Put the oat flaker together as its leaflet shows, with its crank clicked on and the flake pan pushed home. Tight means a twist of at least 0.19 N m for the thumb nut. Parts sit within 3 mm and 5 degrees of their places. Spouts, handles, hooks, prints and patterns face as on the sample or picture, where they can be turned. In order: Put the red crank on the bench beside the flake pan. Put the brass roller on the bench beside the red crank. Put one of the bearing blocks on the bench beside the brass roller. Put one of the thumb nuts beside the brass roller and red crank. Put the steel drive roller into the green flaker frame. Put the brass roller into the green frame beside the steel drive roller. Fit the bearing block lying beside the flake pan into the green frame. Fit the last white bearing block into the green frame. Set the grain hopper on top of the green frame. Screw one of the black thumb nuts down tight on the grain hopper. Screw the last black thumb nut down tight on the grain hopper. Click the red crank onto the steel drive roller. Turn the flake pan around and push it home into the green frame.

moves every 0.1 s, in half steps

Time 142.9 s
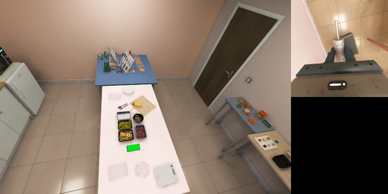C545 R578792122500600500492500600030e638676145

B548498465
B544498467
B540498471
R502498500 B536499475
B531499479
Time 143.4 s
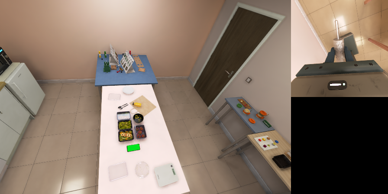C545 R551792128500600500506500600030e615676142

B527499483
B522500486
B518500490
B513500492
B509500493
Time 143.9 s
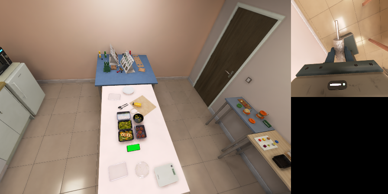C545 R538792132500600500512500599030e604676142

hold
B506500498
B515500498
B529500498
B543500502
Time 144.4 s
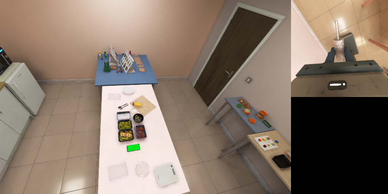C545 R531792132499600500514500599030e597676141

B554500504
B561501505
B565501504
B567501504
B566501501
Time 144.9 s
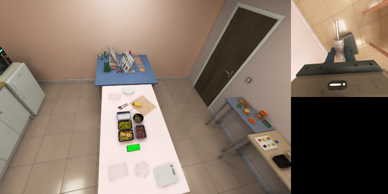C545 R504792126499600500513500599030e567676135

B561501502
B553501501
B543501500
B532501500
B518501499
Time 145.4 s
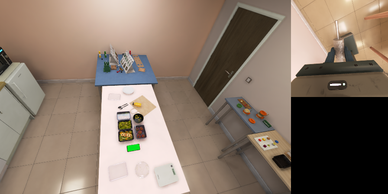C545 R476792120500600500513500599030e542676130

B510501502
B515501511
B529501524
R494502497 B538502531
B534502528
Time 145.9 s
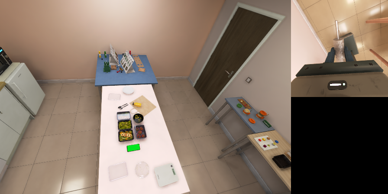C545 R465792112499600500507500600030e532676125

B520501515
B511501502
B516501496
B530501497
B545500497
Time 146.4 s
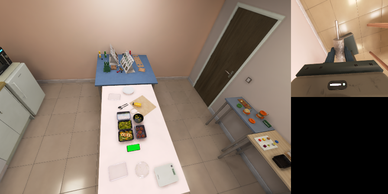C545 R456792105499600500504500600030e521676121

B556500497
B563500497
B565500499
B563500499
B557500499
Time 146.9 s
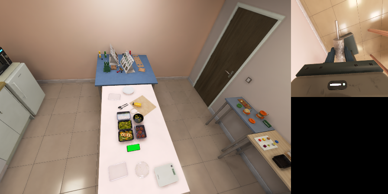C545 R426792097500600500505500600030e492676112

B549500499
B537500499
B523500499
R504496502
hold
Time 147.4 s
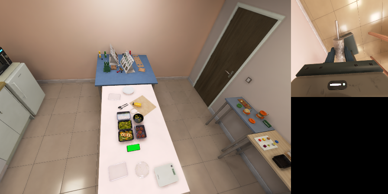C545 R409792093500600500505500600030e475676108

hold
hold
hold
hold
hold
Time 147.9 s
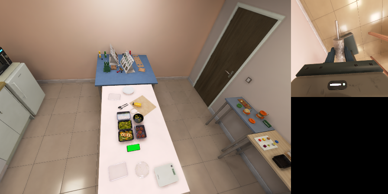C545 R410792093499600500505500600030e476676108

hold
hold
hold
hold
B503500498
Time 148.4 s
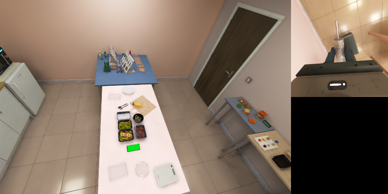C545 R410792092499600500505500600030e476676108

B507500494
B512500489
B516500485
B520500481
B525499478
